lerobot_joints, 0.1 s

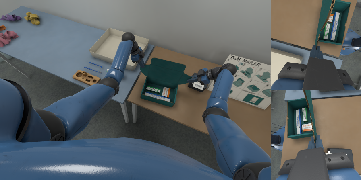R joints 18 36 58 40 -100 -100, 636 -251 973, 9 64 -76, 100 -8 6, 6. L joints -3 41 61 25 -99 -88, 666 90 1007, 0 -42 -91, -100 9 -5, 2. Torso joints 763. Base. Camera 94 14 1671, 48 11 -87, 22 -98 0
{"right_j1.pos": 18.3, "right_j2.pos": 36.3, "right_j3.pos": 58.1, "right_j4.pos": 40.1, "right_j5.pos": -99.8, "right_j6.pos": -99.9, "right_grip.pos": 7, "left_j1.pos": -3.0, "left_j2.pos": 41.5, "left_j3.pos": 60.5, "left_j4.pos": 25.4, "left_j5.pos": -99.4, "left_j6.pos": -87.9, "left_grip.pos": 2, "t1.pos": 762.5, "forward.pos": 0.0, "left.pos": 0.0, "turn_left.pos": 0.0}

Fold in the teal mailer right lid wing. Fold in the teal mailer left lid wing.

{"right_j1.pos": 18.7, "right_j2.pos": 32.5, "right_j3.pos": 64.6, "right_j4.pos": 40.8, "right_j5.pos": -99.5, "right_j6.pos": -96.0, "right_grip.pos": 0, "left_j1.pos": -2.8, "left_j2.pos": 37.8, "left_j3.pos": 67.1, "left_j4.pos": 26.0, "left_j5.pos": -99.6, "left_j6.pos": -84.5, "left_grip.pos": 0, "t1.pos": 762.4, "forward.pos": 0.1, "left.pos": 0.1, "turn_left.pos": 0.0}
